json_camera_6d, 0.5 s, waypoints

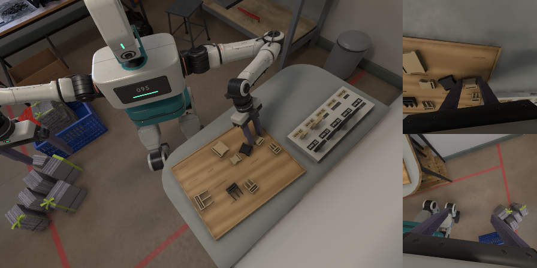R -520 74 718, 11 49 87, -97 25 -2, 128. L 226 10 894, 38 66 65, 66 -68 31, 47. Base. Camera 833, -11 -49 -87
{"right": {"position": [-0.520, 0.074, 0.718], "rotation": [0.228, 0.836, -0.500, -0.968, 0.252, -0.020], "gripper": 0.128}, "left": {"position": [0.226, 0.010, 0.894], "rotation": [-0.645, -0.309, 0.699, 0.661, -0.684, 0.308], "gripper": 0.047}, "base": [0.000, 0.000, 0.000]}

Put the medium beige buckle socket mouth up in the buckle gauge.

{"right": {"position": [-0.520, 0.074, 0.718], "rotation": [0.228, 0.836, -0.500, -0.967, 0.252, -0.020], "gripper": 0.128}, "left": {"position": [0.227, 0.012, 0.897], "rotation": [-0.645, -0.309, 0.699, 0.662, -0.683, 0.309], "gripper": 0.007}, "base": [0.000, 0.000, 0.000]}
